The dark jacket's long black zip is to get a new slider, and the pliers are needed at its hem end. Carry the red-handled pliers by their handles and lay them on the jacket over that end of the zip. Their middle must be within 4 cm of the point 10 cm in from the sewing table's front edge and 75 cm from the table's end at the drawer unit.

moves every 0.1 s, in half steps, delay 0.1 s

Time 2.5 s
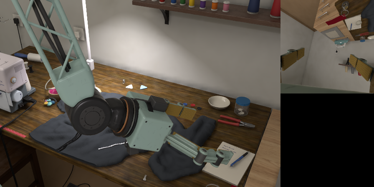C532 R541633413586544528468502595176e423487395

hold
R505500515497496501500
R512500536493490500500
R521504563486484500500
R529506585478476500500
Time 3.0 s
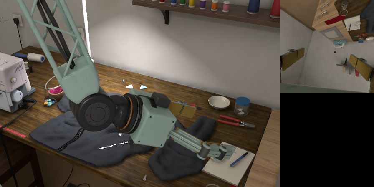C532 R543633418584545530464506593176e424487396

R533508597474472500500
R533510594471472501500
R528512591471474501500
R525514587474474500500
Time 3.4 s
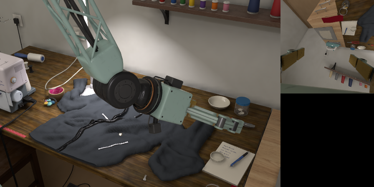C532 R550635439578552536447524581176e426488404

R526518583474474500500
R525518580471474501500
R523520579471474501500
R523520576472474499500
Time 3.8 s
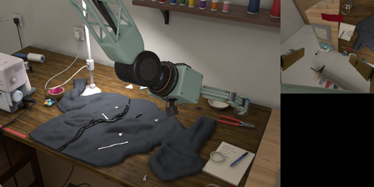C532 R555639454571559537435537566176e430490412

R524522574472474499500
R523522572472476499500
R523524569471476498500
R523526569471476498500
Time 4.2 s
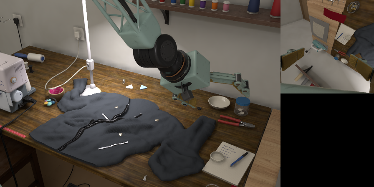C532 R560643471565567536424550542176e436493421

R520526569471476498500
R521526568471478498500
R521528568471478498500
R522528566471478498500
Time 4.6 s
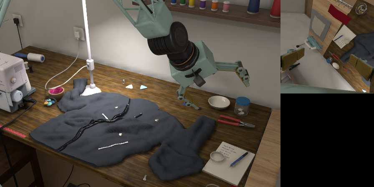C532 R566650487559575530419558512176e442498431

R523530564471478498500
R523526564471478498500
R526528564471478498500
R526528564471478498500
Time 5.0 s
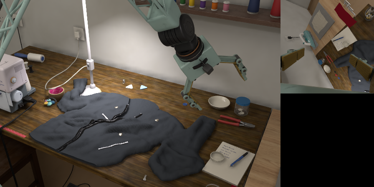C532 R570657502554581522420558484176e449505443

R528530565470480495500
R526534567470480495460
R526538564469480497460
R526540564469480497460
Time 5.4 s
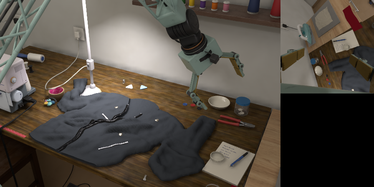C532 R575665516552585511425551458176e455514457

R526542567470480495500
R525544568468480494460
R527550569468480494460
R529554570468482494463
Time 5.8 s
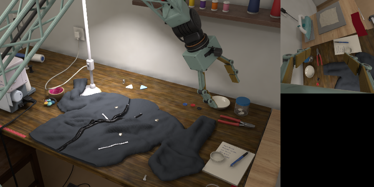C532 R581674530551586498434538436136e462528473

R530558571467482493500
R531564574468482491500
R531568574469484492500
R532570573472486492500
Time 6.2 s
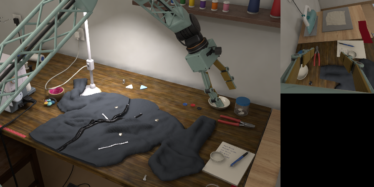C532 R587688546553583484444521420103e468548491

R533570568475486491500
R530572564478488491500
R530570557480490490500
R526562549485490490500
